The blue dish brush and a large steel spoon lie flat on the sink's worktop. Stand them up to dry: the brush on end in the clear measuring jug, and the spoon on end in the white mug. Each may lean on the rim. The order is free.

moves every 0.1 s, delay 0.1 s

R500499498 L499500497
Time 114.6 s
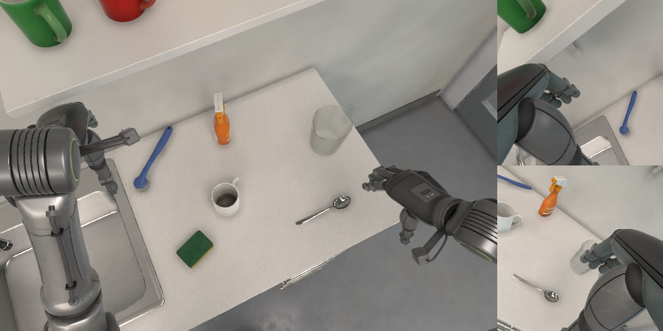C567 R575692305500600500457500590114t518487647i525624648m505625649r485625645l467623622e651682246 L435645318500600500543500410114t518513647i525376648m505376649r485375645l467377622e440653237

L502494496502501501500
L507485495506502502500
L513473492510504504500
L518464489514505505500
L521457485517506506500
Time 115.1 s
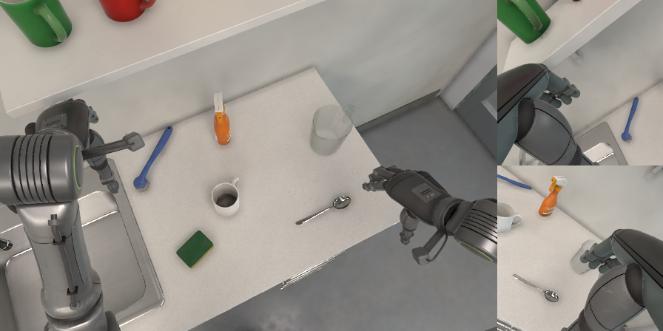C567 R575692305500600500457500590114t518487647i525624648m505625649r485625645l467623622e651682246 L438640318497600506541507409114t518513647i525376648m505378650r485375645l467377622e439653237

L523454482518507507500
L522459482516507506500
L518466483513506505500
L513477487509504503500
L507487492505502502500
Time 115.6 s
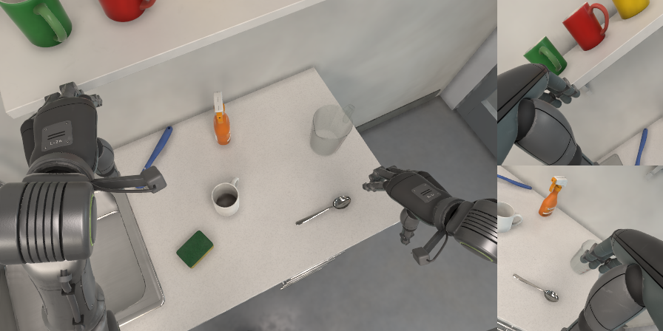C567 R575692304500600500457500590114t518487647i525624648m505625649r485625645l467623622e651682246 L446623313490595529531530410114t518513647i525376648m505376649r485375645l467377622e439654238

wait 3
L499499497
hold
hold
L499499497
L498498496
L498498495
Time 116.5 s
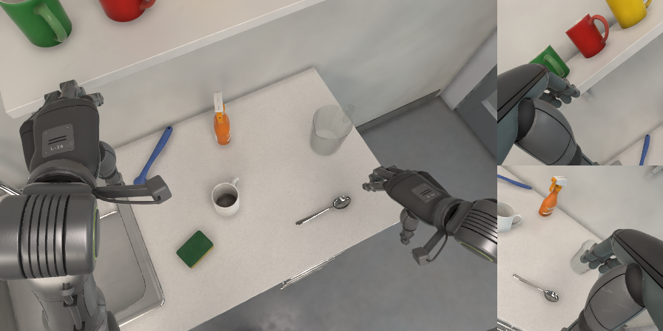C567 R575692305500600500457500590114t518487647i525624648m505625649r485625645l467623622e651682246 L447621312490594531530533410114t518513647i525376648m505376649r485375645l467377622e439653237

hold
hold
hold
hold
R499498498e500499501 L499499498
R499494498e500496501 L499495498e501496501
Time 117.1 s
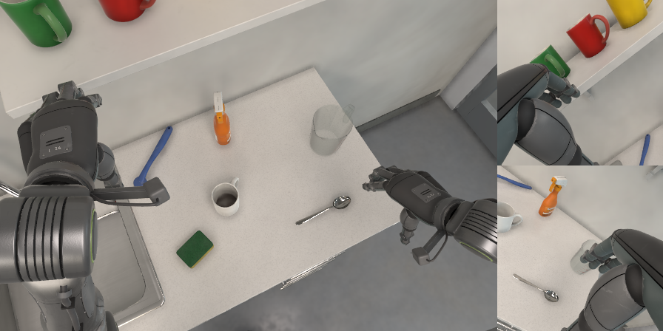C567 R575692305500600500457500590114t518487647i525624648m505625649r485625645l467623622e651682246 L447621311490594531530533410114t518513647i525376648m505376649r485375645l467377622e439653237

R499489498e500490501 L499490498e502491501
R499483498e500485502 L500483497e502484500
R499477498e500479501 L500477497e502478500
R500471499e499469495 L500471497e503472498
R500465499e497458485 L499466498e505466494
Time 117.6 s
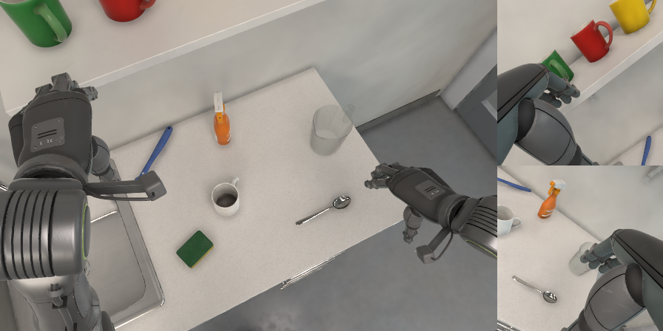C567 R575686304500600500457500590114t518487647i525624648m505625649r485625645l467623622e651677245 L447615311490594531530533410114t518513647i525376648m505376649r485375645l467377622e439649237

R499465498e497458486 L499466498e505466495
R499466497e497462491 L499467497e504467496
R499469498e499469498 L499469497e503470498
R499471499e500474503 L499472499e501473501
R499472499e501475504 L499472499e501473501
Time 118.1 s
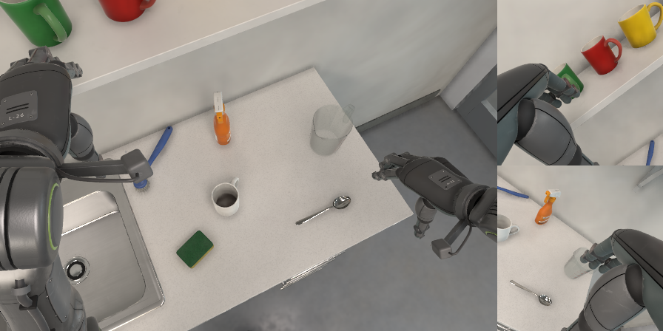C567 R575673304500600500457500590114t518487647i525624648m505625649r485625645l467623622e650661240 L447602311490594531530533410114t518513647i525376648m505376649r485375645l467377622e440635235

R499471499e500473502 L499472498e501472501
R499471498e500474503 L499472497e501473501
R499470498e500472501 L499471496e502472500
R499471497e500475504 L499472497e501473501
R500471498e500473502 L500471498e502472500
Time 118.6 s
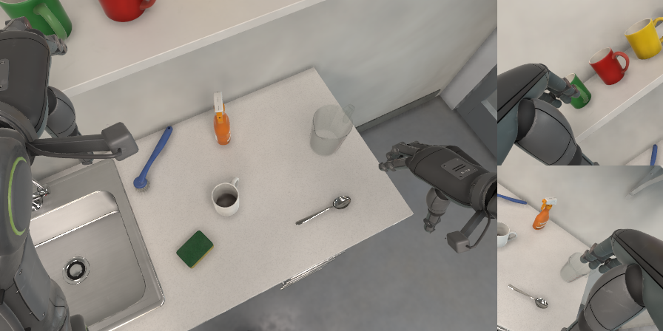C567 R575662305500600500457500590114t518487647i525624648m505625649r485625645l467623622e650650241 L447591311490594531530533410114t518513647i525376648m505376649r485375645l467377622e440624236

R500471498e500472501 L500471498e502471499
R500472499e500474502 L500472498e502473500
R499471498e500473502 L499472497e502473500
R499472498e500475504 L499472497e501473501
R499470498e500472501 L499471497e502472500
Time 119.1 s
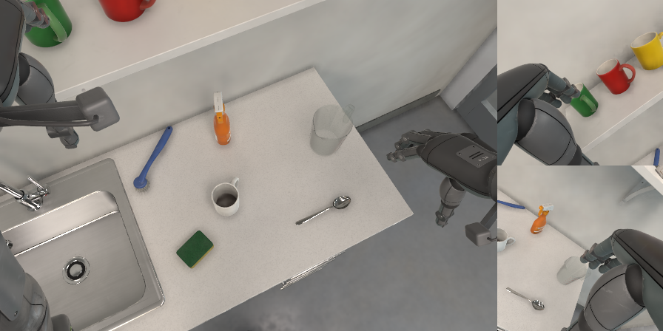C567 R575651305500600500457500590114t518487647i525624648m505625649r485625645l467623622e650639241 L447580312490594531530533410114t518513647i525376648m505376649r485375645l467377622e440613235

R499471498e500473502 L499471497e502472500
R499471498e500473502 L499472498e501472501
R499471498e500473503 L499471497e502472500
R500471498e500473503 L499471498e502472500
R500472498e501477507 L499473497e501474502
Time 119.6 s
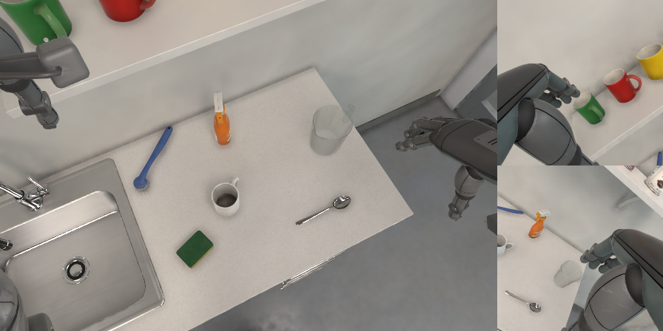C567 R575639305500600500457500590114t518487647i525624648m505625649r485625645l467623622e650628241 L447569312490594531530533410114t518513647i525376648m505376649r485375645l467377622e440602236

R500476498e503489519 L499477497e498480507
R499482498e503496521 L499483497e497486508
Re502499516
hold
hold
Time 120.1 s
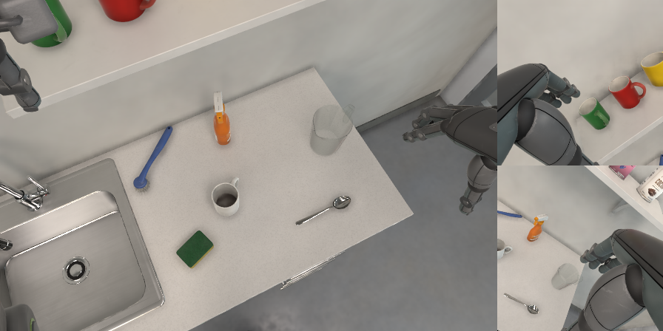C567 R575632305500600500457500590114t518487647i525624648m505625649r485625645l467623622e651622246 L447561312490594531530533411114t518513647i525376648m505376649r485375645l467377622e439594238

L500497496
hold
R500498497
L499499498
hold
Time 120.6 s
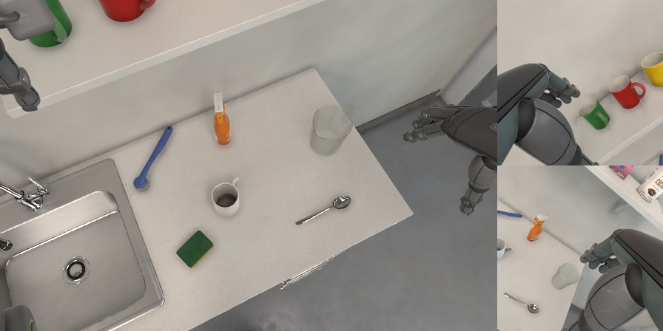C567 R575632304500600500457500590114t518487647i525624648m505625649r485625645l467623622e651622246 L447561311490594531530533410114t518513647i525376648m505376649r485375645l467377622e439593237

Ri498500500m500489500r500496501
Ri496500500m500459491r500473498l501485506
Ri494500500m501435464r501432476l505449504
Ri495500499m502442446r503430446l509426476
Rm502469454r503454439l507441448
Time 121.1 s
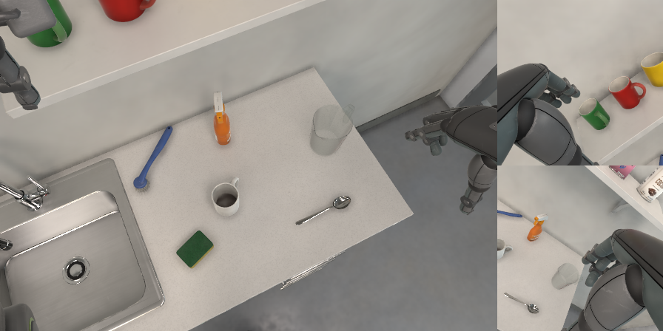C567 R575632305500600500457500590092t518487647i520624648m506570628r484575634l469589630e651622246 L447561312490594531530533410114t518513647i525376648m505376649r485375645l467377622e439593237

Rm501491478r502487457l504473448
Rl500498470
Rm500500494r500501496l500501492
R498501499t500502501i500499500m500500494r500501499l501501496
R495510503t500506501i500496500
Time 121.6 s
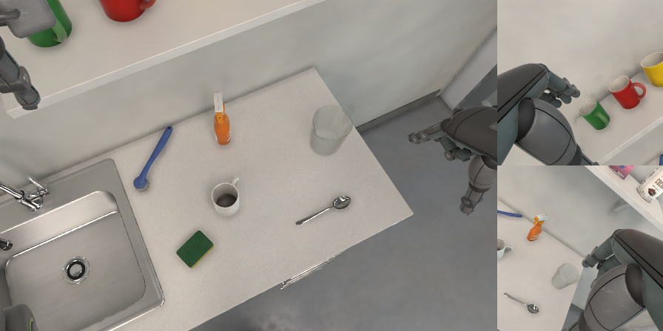C567 R575632305500600500457500590080t518487647i518619649m507552591r488548579l474546573e651622246 L447561312490594531530533410114t518513647i525376648m505376649r485375645l467377622e439593237

R490522508500500499500t500509501i500493499
R484537515t500511501i500495499
R479548520t500509500
R477555521500500499500i500496499e496533538
R476558519500500499500t499503498i499493499e494542543
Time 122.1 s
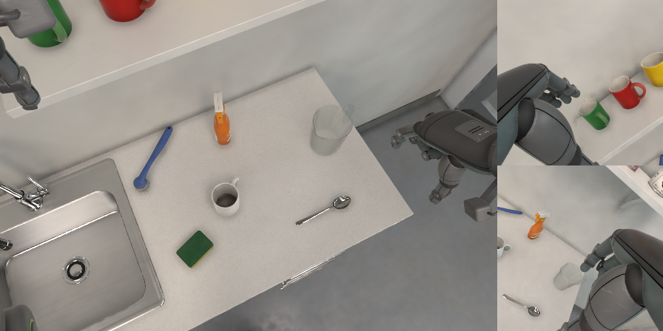C567 R570644310501600499457501590062t518501649i518609650m507552588r488548579l475546571e650629255 L447561312490594531530533410114t518513647i525376648m505376649r485375645l467377622e439593237

R476559517t500505500i500490496
R476560516t500509500i500489490
R477561515t500509498i500490485
R478562514t500510492i501491484
R480562513500500500500t500511485i501491490
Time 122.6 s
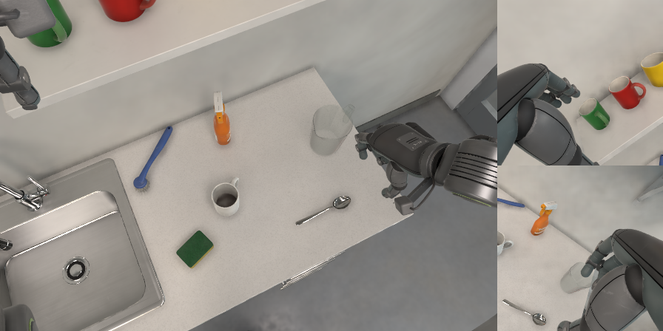C567 R561669318502600499457502590043t518511647i518592637m507552588r488548579l475546571e648647272 L447561312490594531530533410114t518513647i525376648m505376649r485375645l467377622e439593237

R482563512t501511482i501490495
R484564511t501509487i501490499
R485564509t502508494i501495500
R486564508t501509498i500495500
R486565506502499500500t501508500i500497500
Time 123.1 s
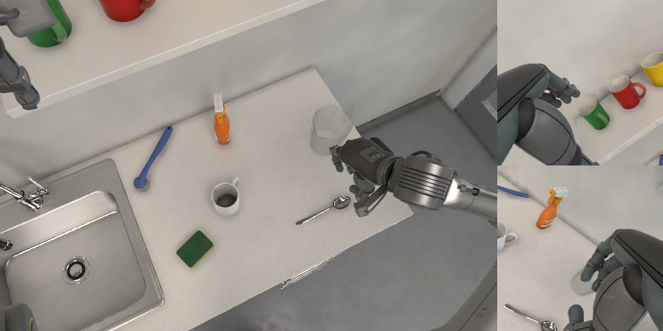C567 R554695324502600498457502590022t520526628i520580630m507552588r488548579l475546571e642674284 L447561312490594531530533410114t518513647i525376648m505376649r485375645l467377622e439593237

R487566504t500506500
R487566501t500501500i500499500
R488566499502500500500t500501500
R487565496503500501500t500499500i500499500
R487565493503501502500t501502498i501495498m500500499r500500498l500500499
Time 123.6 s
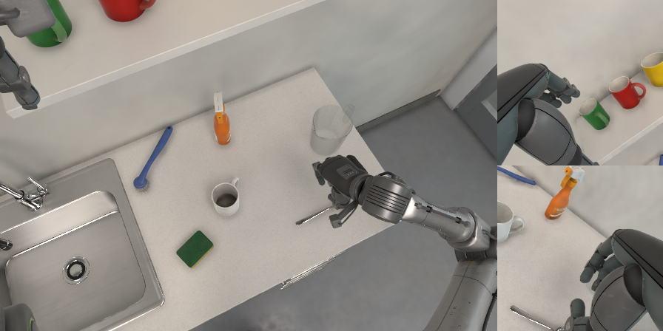C567 R549722326501600500456501590014t520533628i521578630m507552588r488548579l475546571e634706284 L447561312490594531530533410114t518513647i525376648m505376649r485375645l467377622e439593237

R487565491503501502500t500501500i500499500m500500501r500500499
R487566489504501502500i500501500m500500501
R488564488504502502500t500501501i499502501m500500501r500500501
R490558488504502502500i500501500l501500500
R493550490
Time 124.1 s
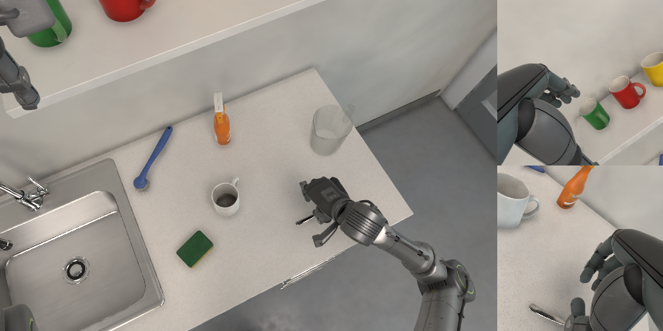C567 R544749323498600504458496590012t520534628i521577630m507552589r488548578l474546570e623739269 L447561312490594531530533410114t518513647i525376648m505376649r485375645l467377622e439593237

R496540493
R498529495502501500500
R499517497
hold
hold
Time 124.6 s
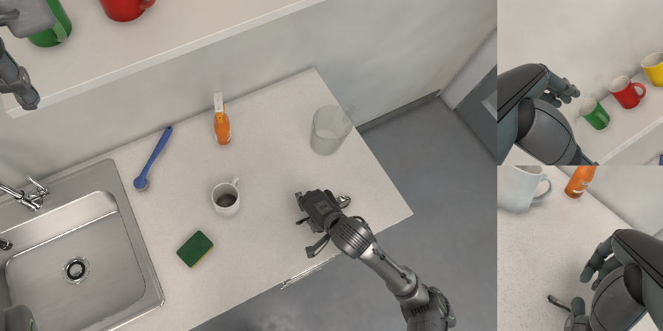C567 R543763321497600506459493591012t520535628i521577630m507552589r488548579l475546571e616755254 L447561312490594531530533410114t518513647i525376648m505376649r485375645l467377622e439593237

hold
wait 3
R499497498
R498497497
hold
R499498498
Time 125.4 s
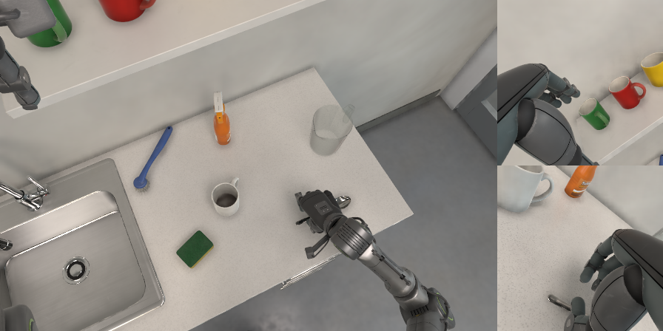C567 R543763321497600507459493591012t520535628i521577630m507552589r488548579l475546571e615756253 L447561312490594531530533410114t518513647i525376648m505376649r485375645l467377622e439593237

hold
hold
R500509499
R500519499
R500529499499500500500
R500532499
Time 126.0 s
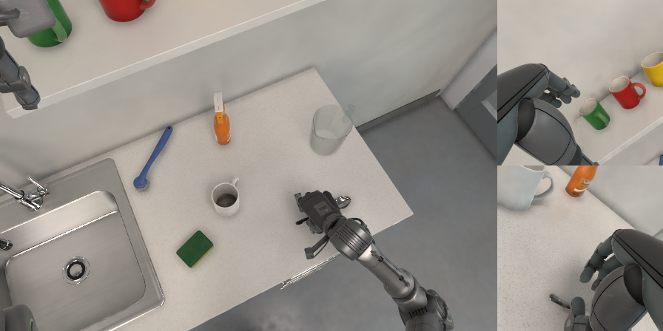C567 R543765321497600507459493591012t520535628i521577630m507552589r488548579l475546571e614758251 L447561312490594531530533410114t518513647i525376648m505376649r485375645l467377622e439593237

R500529499
R500523499
R500516499
R500509499
hold
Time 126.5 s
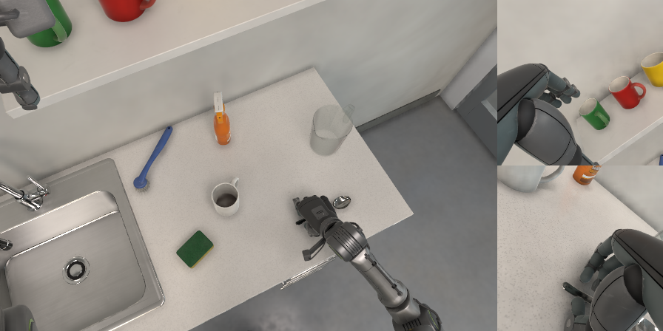C567 R543776321497600506459494591012t520535628i521577630m507552589r488548579l475546571e611763243 L447561312490594531530533410114t518513647i525376648m505376649r485375645l467377622e439593237

R500502498
hold
hold
hold
Rt500502501i500497500
Rt500504501i500495500
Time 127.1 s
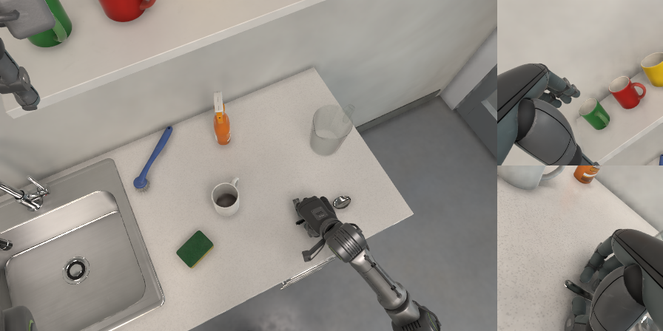C567 R543777321497600506459494591011t520536627i521577630m507552589r488548579l475546571e611763242 L447561311490594531530533410114t518513647i525376648m505376649r485375645l467377622e439593237

hold
Ri500495500
Ri501495500
Ri501495500
Rt501501501i501495500
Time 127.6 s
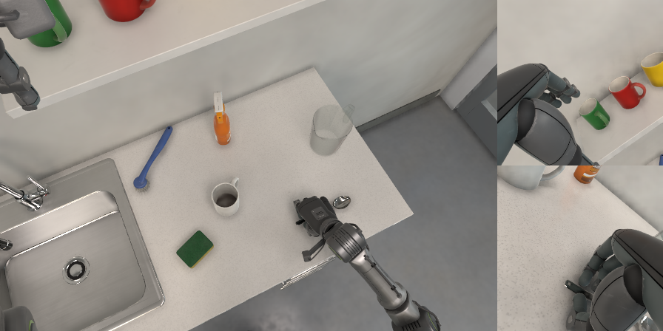C567 R543777321497600506459494591003t520540627i522570630m507551588r488548579l475546571e611763242 L447561311490594531530533410114t518513647i525376648m505376649r485375645l467377622e439593237

R500500499t500503501i500495500
Ri500495500
Rt500504500i500495500
Rt500499500i500499500
Rt501502498i501498498m500501499r500500499
